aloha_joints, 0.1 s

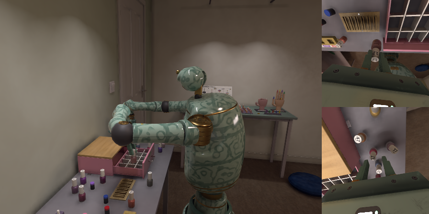R joints 85 42 -71 87 118 -119 -97, 568 -259 110, 1 0 -100, 0 -100 0, 38. L joints 105 31 -91 105 153 -124 -76, 419 125 173, -31 8 -95, -25 -97 -1, 20. Torso joints 251. Base. Camera 97 1113 661, 17 -96 -23, -98 -18 1
[1.839, 0.536, -1.587, 1.824, 2.666, -2.165, -1.323, 0.18, 1.485, 0.736, -1.234, 1.523, 2.054, -2.084, -1.695, 0.35, 0.251, 0.000, 0.000, 0.000]

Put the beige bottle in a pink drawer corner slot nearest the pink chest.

[1.817, 0.397, -1.580, 1.584, 2.646, -2.205, -1.397, 0.00, 1.485, 0.736, -1.233, 1.523, 2.055, -2.084, -1.695, 0.35, 0.251, 0.000, 0.000, 0.000]
